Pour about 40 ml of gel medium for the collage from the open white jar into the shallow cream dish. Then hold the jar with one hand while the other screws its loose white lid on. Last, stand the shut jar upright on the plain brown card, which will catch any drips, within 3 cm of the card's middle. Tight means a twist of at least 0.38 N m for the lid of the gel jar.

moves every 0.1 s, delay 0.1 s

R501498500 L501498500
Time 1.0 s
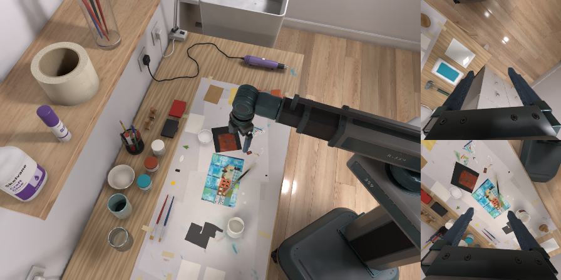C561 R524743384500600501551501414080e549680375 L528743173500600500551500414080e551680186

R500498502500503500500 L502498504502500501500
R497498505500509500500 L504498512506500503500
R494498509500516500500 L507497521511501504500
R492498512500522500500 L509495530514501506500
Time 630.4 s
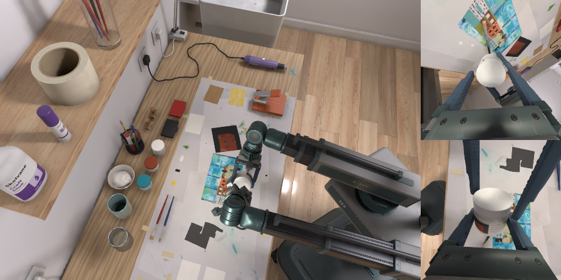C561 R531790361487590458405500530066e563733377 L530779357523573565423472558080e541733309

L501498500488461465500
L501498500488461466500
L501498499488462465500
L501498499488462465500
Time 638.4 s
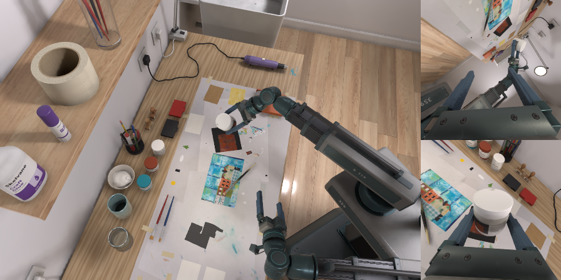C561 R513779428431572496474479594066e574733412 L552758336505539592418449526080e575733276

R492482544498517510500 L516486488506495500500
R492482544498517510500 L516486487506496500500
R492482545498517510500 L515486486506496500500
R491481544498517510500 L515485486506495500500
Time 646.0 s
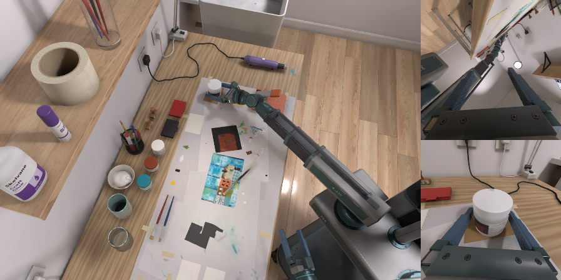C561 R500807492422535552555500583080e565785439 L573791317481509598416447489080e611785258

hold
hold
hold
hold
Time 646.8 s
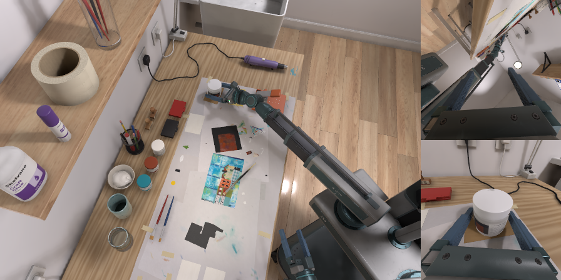C561 R500807492422535552555500583080e565785439 L573791317481509598416447489080e611785258

R518493487501499502500
R526482479504498507500
R527472476507497511500
R525468480508498512500
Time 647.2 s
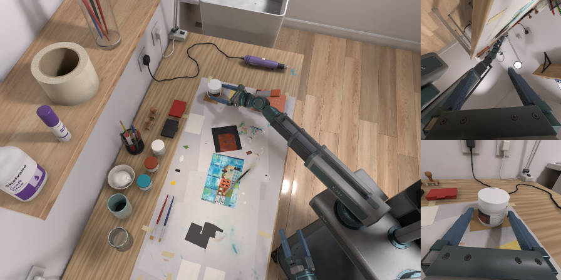C561 R509802484418525551553501585080e576785432 L573791317481509598416447489080e611785258

R520469487508500511500
R514476493506501509500
R509484496504501506500
R504492498
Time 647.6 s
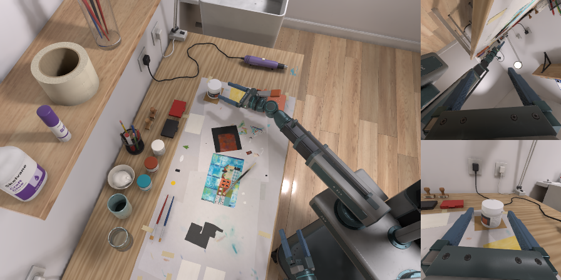C561 R516793481416511553554500584080e583785426 L573791317481509598416447489080e611785258

R502496499
hold
hold
hold
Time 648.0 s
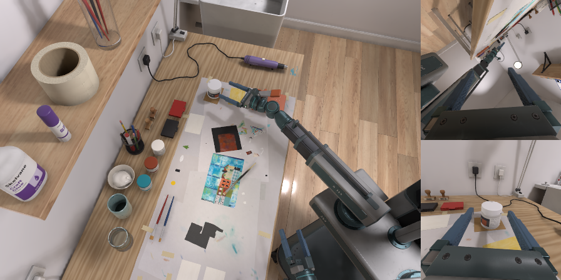C561 R516792481416510553554500584080e583785426 L573791317481509598416447489080e611785258

hold
hold
R500499499
hold
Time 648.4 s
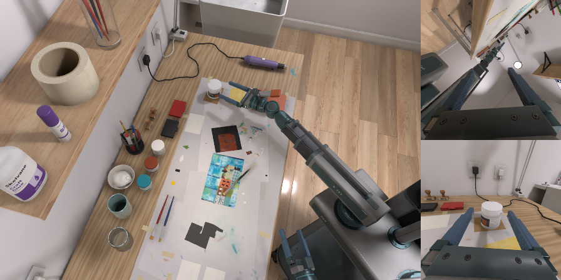C561 R516792481416510553554500584080e583785426 L573791317481509598416447489080e611785258

hold
hold
R501496500 L501497499
R501490500e500491500 L501490499e500491500
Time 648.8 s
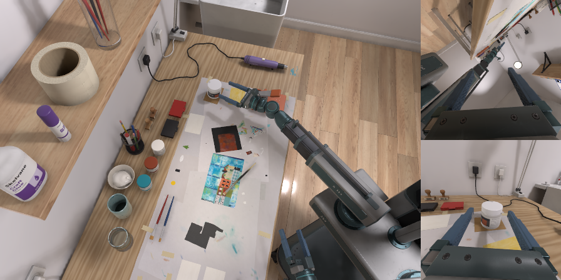C561 R516792481416510553554500584080e583785426 L573791317481509598416447489080e611785258

R501481499e500483500 L501482499e500483500
R501473499e500478499 L501474500e500478500
R501469499e500477499 L501470500e500477500
R500470499e500477500 L500470499e500477500
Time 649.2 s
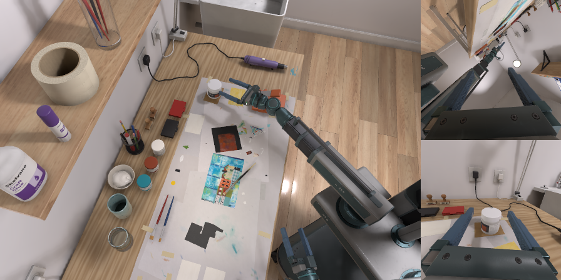C561 R516783481416509553554500584080e583777426 L574782317481508598416447488080e611777258

R500473499e500477500 L500473499e500477500
R501478500e500477500 L501478499e500477500
R501486500e500484500 L501486499e500484500
hold
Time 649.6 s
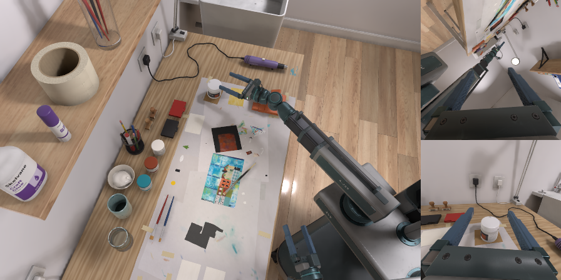C561 R516774481416510553554500584080e583768426 L574773317481509598416447489080e611768258

R500499499500500500500
L501500500
R501498499
hold
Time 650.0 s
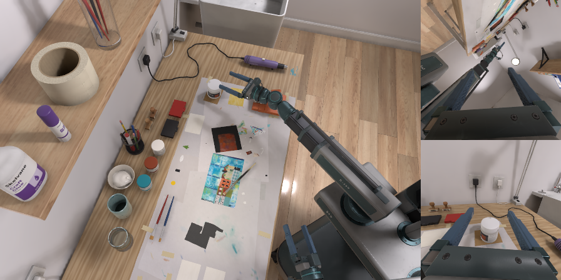C561 R516775481416510553554500584080e583768426 L574774317481509598416447489080e611768258

hold
hold
hold
hold
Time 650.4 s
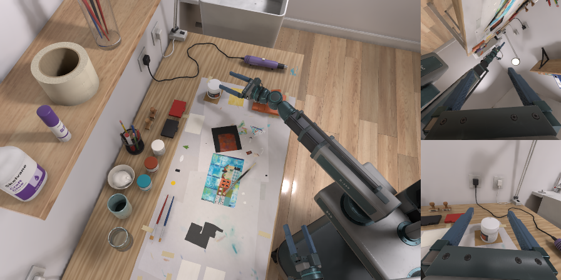C561 R516775481416510553554500584080e583768426 L574774317481509598416447489080e611768258

hold
hold
hold
hold
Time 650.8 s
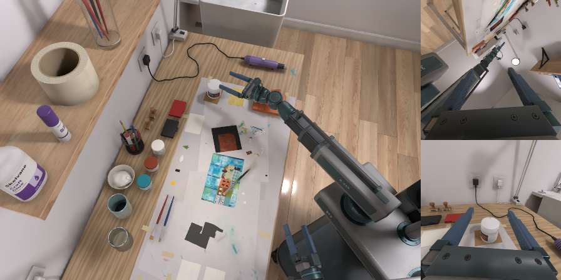C561 R516775481416510553554500584080e583768426 L574774317481509598416447489080e611768258

hold
hold
hold
hold
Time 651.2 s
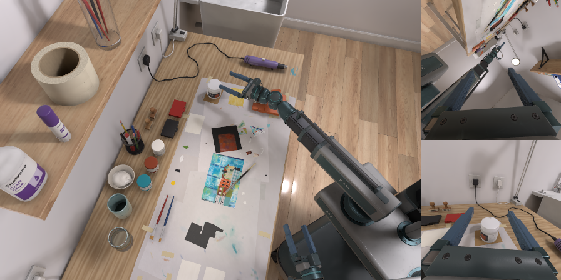C561 R516775481416510553554500584080e583768426 L574774317481509598416447489080e611768258

done
